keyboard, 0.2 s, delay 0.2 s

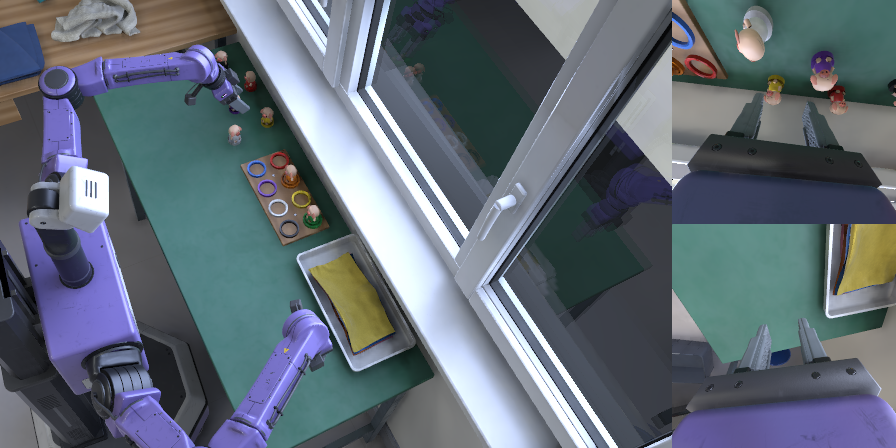R 109 1538 527, 12 99 7, 87 -14 47, 40. L -100 1559 1281, 50 85 19, -36 1 93, 56. Base. Camera 2410, 9 86 50, 99 -11 0

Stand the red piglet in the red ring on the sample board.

L> a4 f5 w27 e1
